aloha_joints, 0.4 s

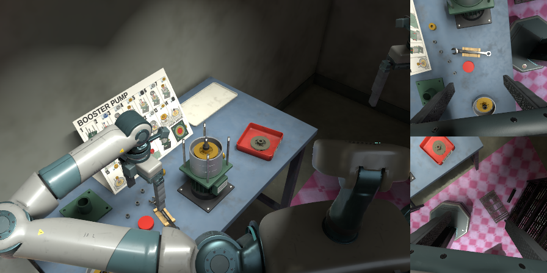R joints 147 55 -114 107 -53 104 -130, 455 -344 419, 1 0 -100, 0 -100 0, 128. L joints 128 79 -108 136 -71 98 8, 371 393 218, 1 -1 -100, -76 -65 0, 116. Torso joints 618. Base. Camera -313 318 1088, 71 -10 -69, -14 -99 0
[2.241, 1.387, -1.881, 2.374, -1.240, 1.717, 0.135, 0.90, 2.570, 0.965, -1.985, 1.875, -0.931, 1.821, -2.266, 1.00, 0.618, 0.000, 0.000, 0.000]

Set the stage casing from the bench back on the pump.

[2.165, 1.775, -1.900, 2.452, -1.454, 1.814, -0.147, 1.00, 2.570, 0.964, -1.985, 1.874, -0.932, 1.822, -2.266, 1.00, 0.618, 0.000, 0.000, 0.000]
